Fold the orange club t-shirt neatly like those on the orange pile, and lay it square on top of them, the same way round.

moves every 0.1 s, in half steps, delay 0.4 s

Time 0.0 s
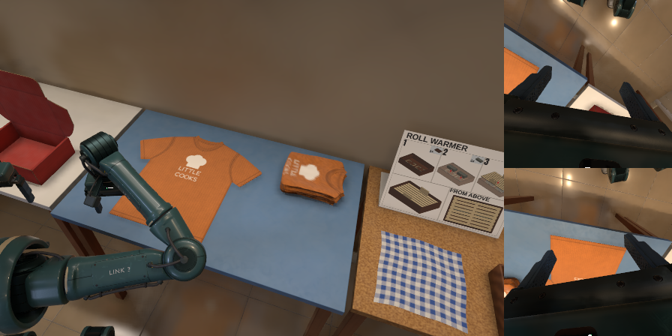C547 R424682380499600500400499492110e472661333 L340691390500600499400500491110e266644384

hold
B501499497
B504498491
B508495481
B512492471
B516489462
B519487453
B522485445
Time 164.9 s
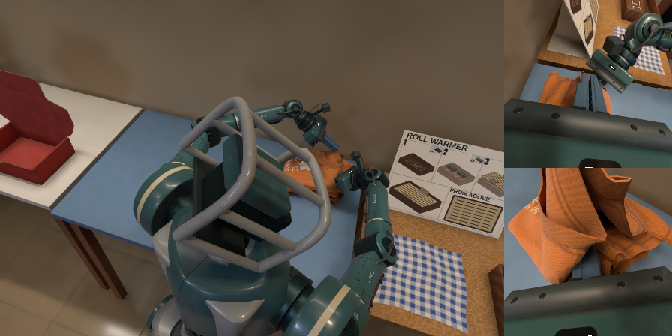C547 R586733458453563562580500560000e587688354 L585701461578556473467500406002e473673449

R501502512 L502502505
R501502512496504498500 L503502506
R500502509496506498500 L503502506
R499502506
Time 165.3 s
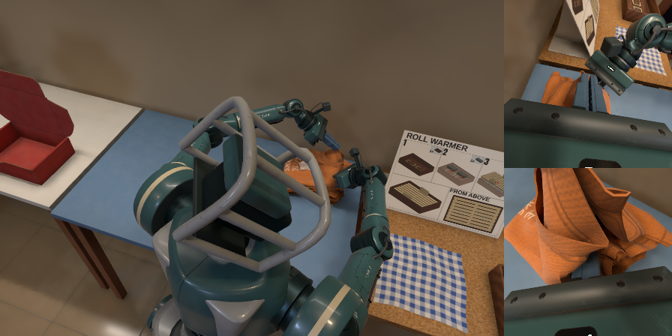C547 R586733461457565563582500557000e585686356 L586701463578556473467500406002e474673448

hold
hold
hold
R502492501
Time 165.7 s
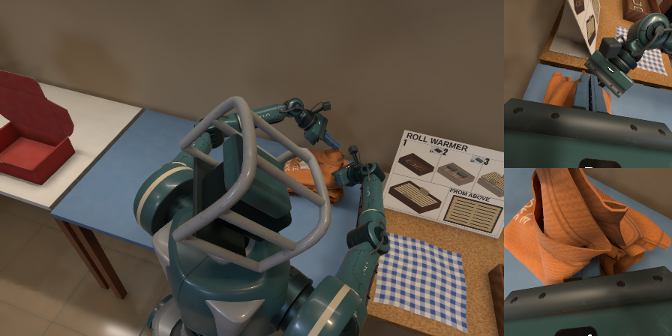C547 R586733463460567563584500554000e583684359 L586702464578556473467500406002e475674448

R504484497
R507480495502500501500 L499500502
R510480494504498502500
R516482488507496504500
R520484484511494506500
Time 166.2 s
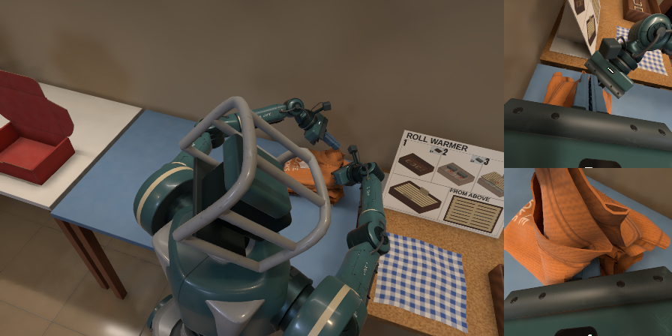C547 R586732463460567563585500553000e583684359 L587702464578556473467500406002e475674448

R527488478511494508500
R527488478511494508500
R526492477511496508500
R522496480511496508500
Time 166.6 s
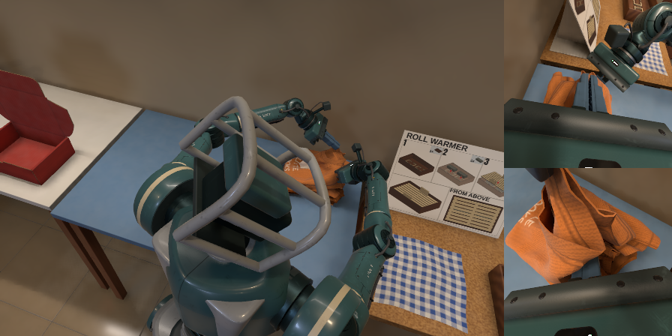C547 R589728462459565564584500554000e587684356 L586701464578556473467500405002e475673448

R520498479511494508500
R519498481511494508500
R518500480511496508500
R516502483510496507500
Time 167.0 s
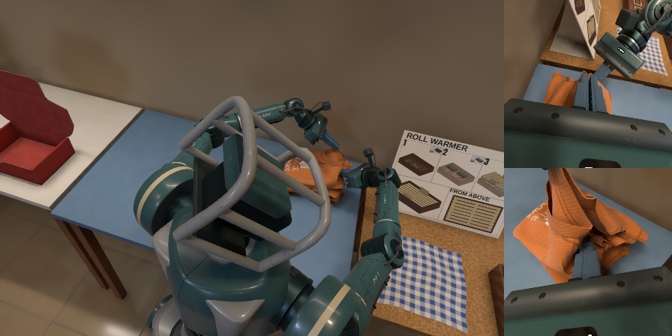C547 R594726457453557568582500557000e591687351 L586702464578556473467500405002e475673448

R514504482508496506500
R512502486508496506500
R509506487508496506500
R506504492506498506500
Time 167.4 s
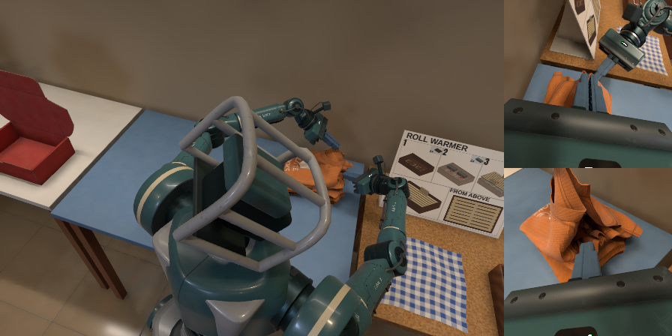C547 R598726453447548570580500560000e593689348 L586702464578556473467500405002e475673448

R503502495
R501500498502500501500
hold
hold
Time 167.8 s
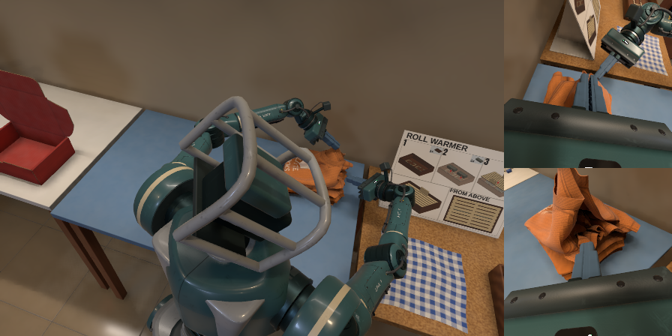C547 R601727449443541571578500563000e592690348 L587702464578556473467500405002e475673448

R499502497496498498510
R499504493496496495500
R500502491494494494500
R501504489492494494510
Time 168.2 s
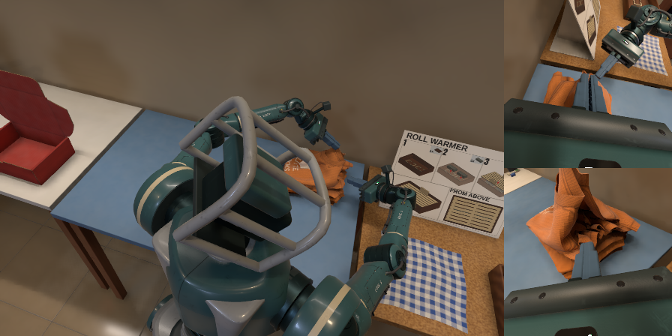C547 R601727449442539572578500563000e592690348 L587702464578556473467500405002e475673448

R498504490491494491500
R498506487490494490507
R498504487490494493500
R499504488490494493505
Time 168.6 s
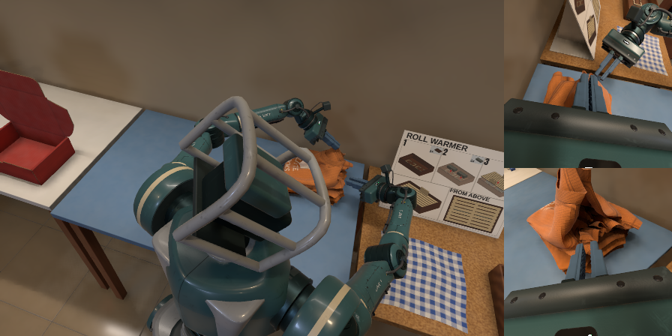C547 R601727448441542569576500565010e593690348 L587702464578556473467500405002e475673448

R499504488491494491500
R499502488493494492504
R498502490494494494500
R499502493494496494500
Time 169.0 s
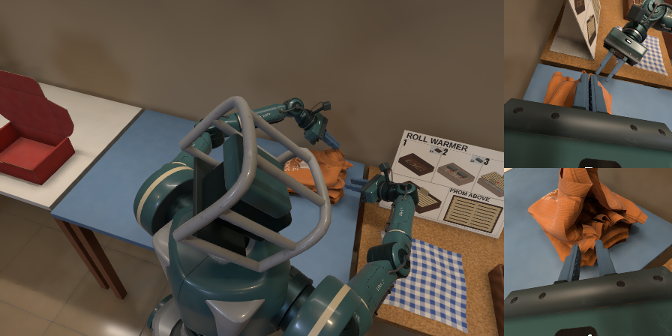C547 R601728445441550564573500568024e594688347 L587702464578556473467500406002e475673448

R500502496
R501500498498498499500
R500500500
hold
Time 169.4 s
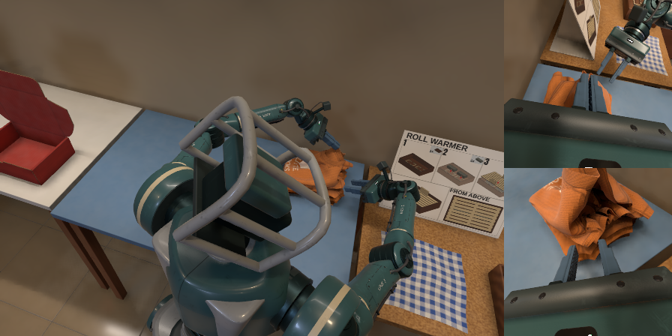C547 R601729443442557558570500571033e595687347 L587702464578556473467500406002e475673448

hold
hold
hold
R494500503499500497500 L500498500
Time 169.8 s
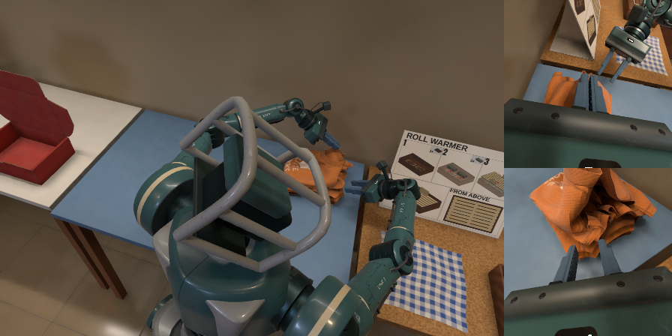C547 R601729442442559556569500572033e595686348 L587702464578556473467500405002e475673448

R489502508 L500496500
R485504510500500496500 L500492500
R484504512499500493503 L500492500501500498500
R484506512498500492500 L500490500
R484506512499502493500 L499490502
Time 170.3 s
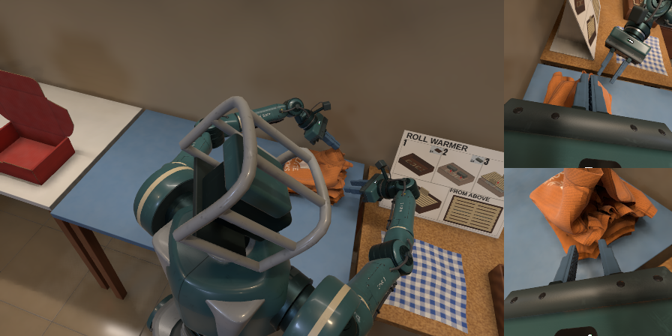C547 R600729443442560556569499572033e595686348 L587701464578556473467500405002e475673448

R484506512499502493500 L499490502
R488510510498500492500 L498490499
R489510508 L498490499498500499500
R490510506499500497500 L499492502
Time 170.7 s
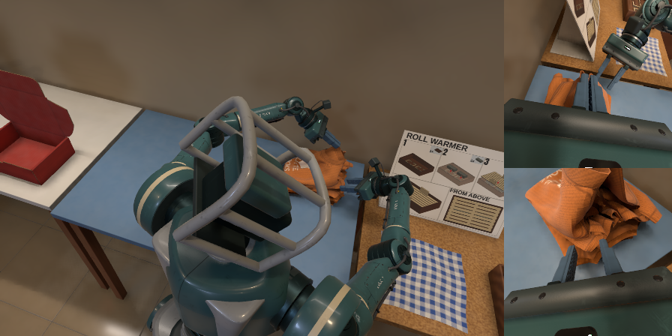C547 R597730446445563555569497572036e594687348 L587699464579556473467500406002e475673448

R494512503499500497500 L499492502
R496512503 L500492500
R497512501501500498500 L498492499
R496510503501500498500 L500494500501500498500
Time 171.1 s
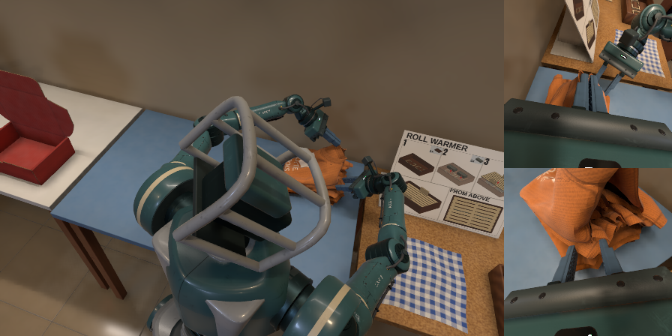C547 R594732448448566555569495572036e593687349 L586697464579555473467500405002e475672448

L500496500
hold
hold
hold
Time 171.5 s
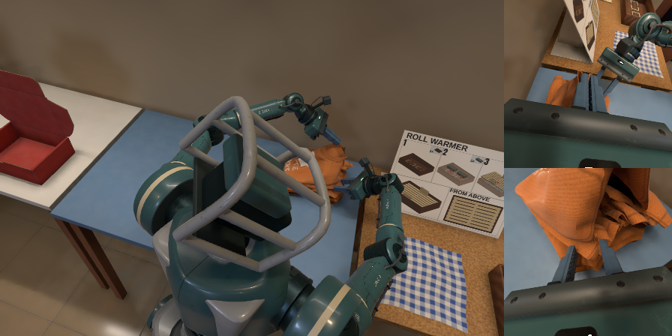C547 R593734448449566555569493572036e592688349 L586696464579555473467500405002e475671448

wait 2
R500504500498500499494
R500504500497500501490
R498504499497500501490
R498504499496500503490
hold
R498504499496500503495
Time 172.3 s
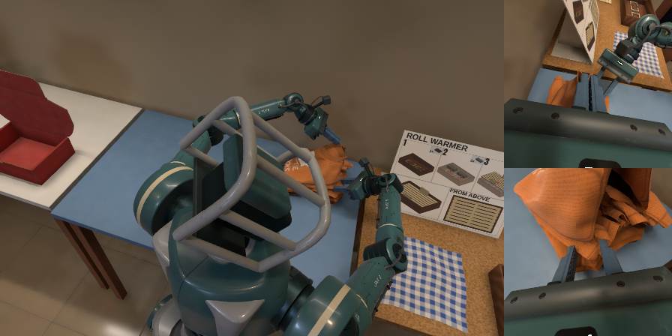C547 R593734448450567555569493572035e592688349 L586695464579555473467500405002e474671449

hold
hold
hold
R498506499497500501495
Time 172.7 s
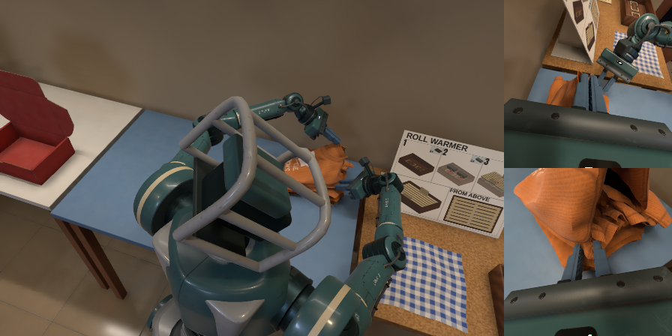C547 R593734448449567554569495572017e592687350 L586696464579555473467500405002e474671449

hold
hold
hold
R499506497499500502495
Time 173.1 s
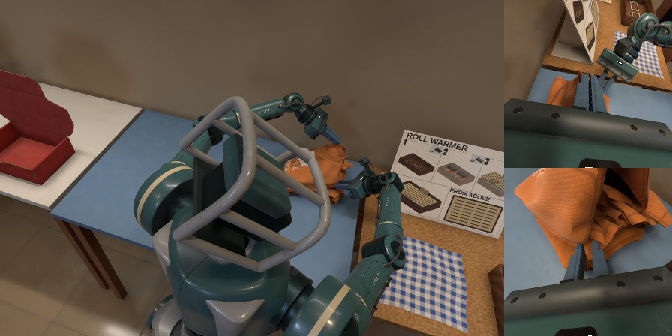C547 R593734448449567554569495572009e591687351 L586696464579555473467500405002e474671449

hold
hold
hold
hold
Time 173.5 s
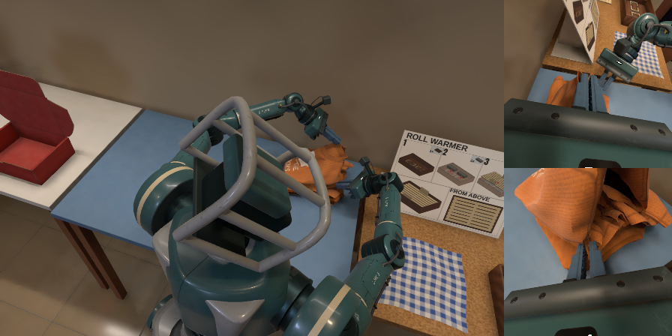C547 R593734448448567554570496572005e591687351 L586695464579554473467500405002e474671449

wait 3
R499502497
R500498496
R500496491497500501500
R501494489496500503500
R499494488
R498496487499504502500
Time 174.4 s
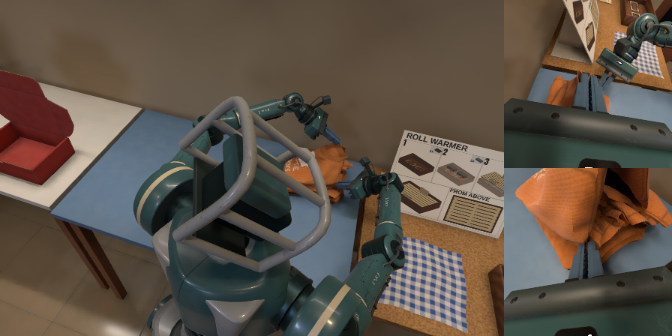C547 R593734448448566554570496572004e591687351 L586696464579554473467500405002e474671449

R498500483500506500500
R497500480500506500500
R494500477499504502500
R493500476499504502500
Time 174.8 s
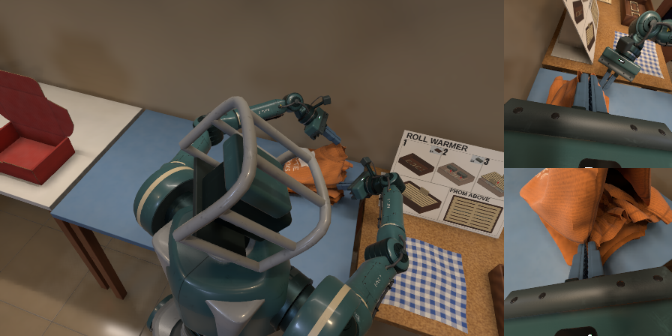C547 R593733446447567553570498572003e593687349 L586696464579554473467500405002e474671449

R493500476499504502500
R494500477499504502500
R494500477499504502500
R494500481500504500500
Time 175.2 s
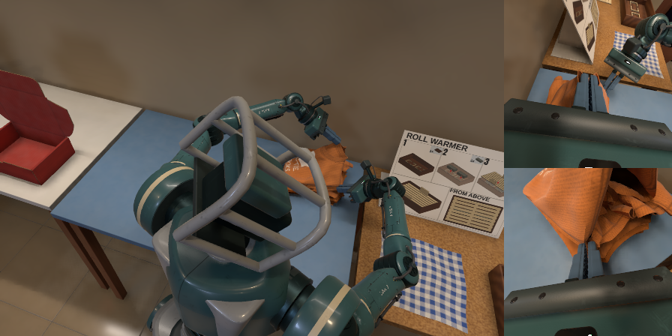C547 R592733442449567554573499569003e598691341 L586696464579554473467500406002e474671449

R495500488500502500500
hold
hold
hold
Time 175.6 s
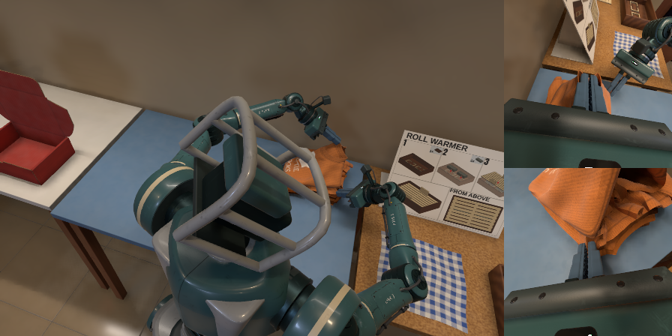C547 R591733438451567556575500566003e602693333 L586696464579554473467500405002e474671449

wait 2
R498500495
R497500489
R495502484
R492502480
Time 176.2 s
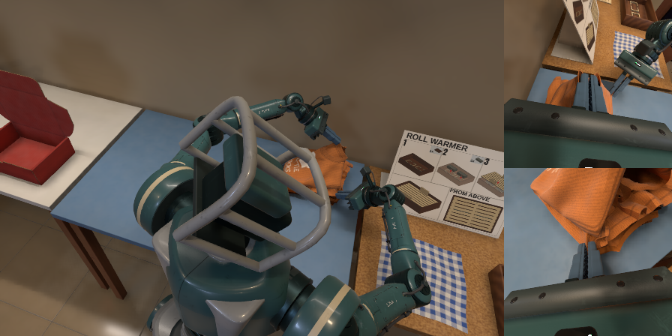C547 R591733436451567556575500566003e603694331 L586696464579555473467500405002e474671449

R491504479
R490504476
R490502476
R492502477
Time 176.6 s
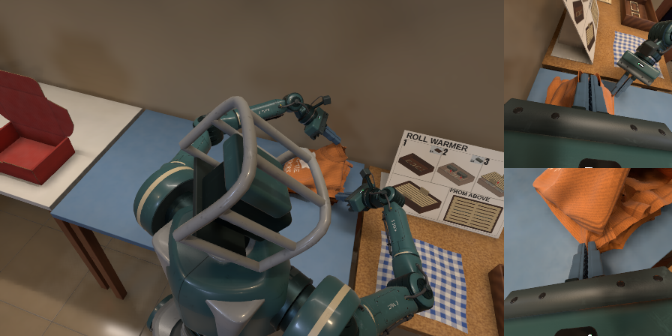C547 R590733434451567556575500566003e604694329 L586696464579554473467500405002e474671449

R491502479
R492502480
R493502483
R494502486
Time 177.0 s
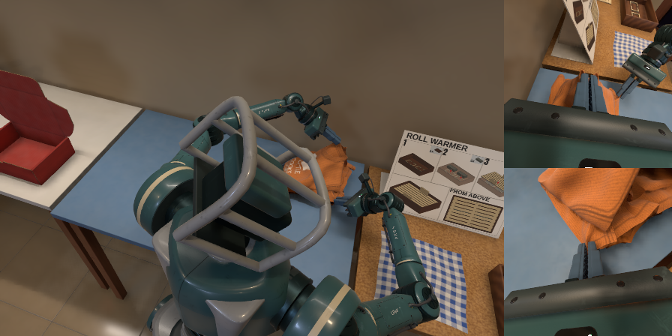C547 R588734429451567556575500566003e606696324 L586696464579554473467500405002e474671449

hold
hold
hold
hold
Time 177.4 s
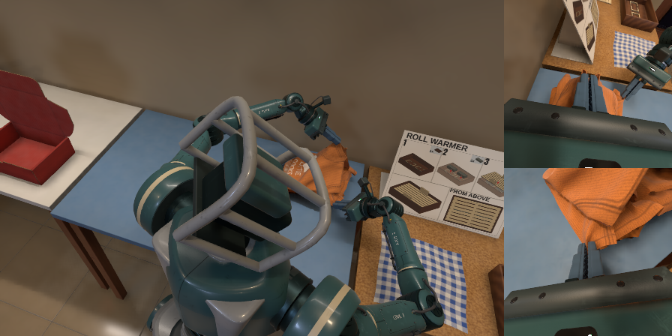C547 R586734425451567556575500566003e607696320 L586696464579554473467500405002e474671449

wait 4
R503494504
R505486507
R507482513
R508482515
R508484520
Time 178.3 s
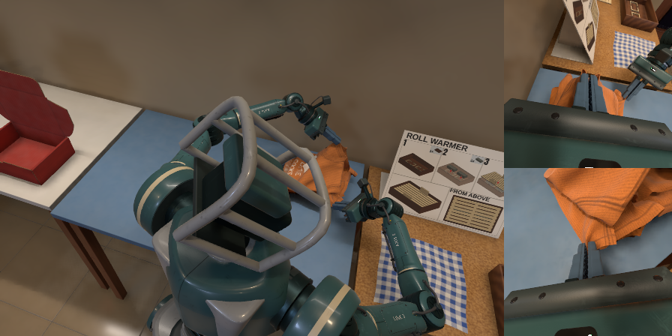C547 R586734425451567556575500566003e607696319 L586696464579555473467500405002e474671449

R508486523
R511490526
R514490530
R514494533
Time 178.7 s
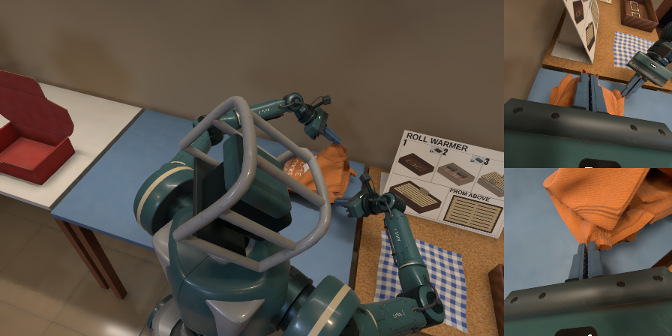C547 R587731427451567556575500566003e607695321 L586696464579555473467500405002e474671449

R513496534
R512498533
R513500532
R513502532
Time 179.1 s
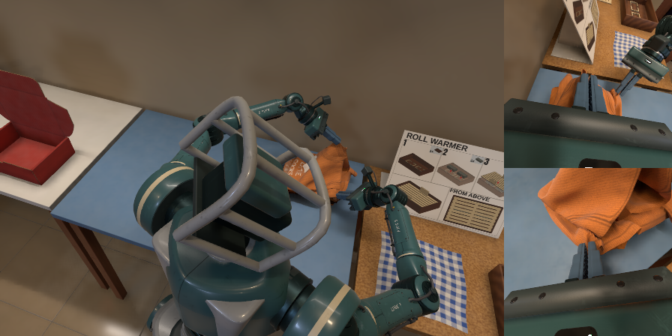C547 R590728433451567556575500566003e606693327 L586696464579555473467500405002e474671449

R512504529
R510504528
R509504525
R508504523
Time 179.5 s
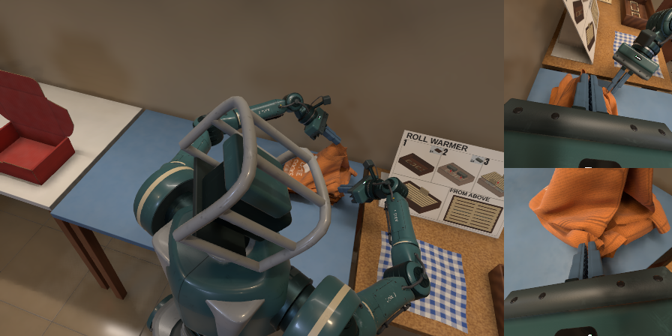C547 R592728440451567556575500566003e602691335 L586696464579555473467500405002e474671449

R507506517
R501510507
R497516496
R495516488
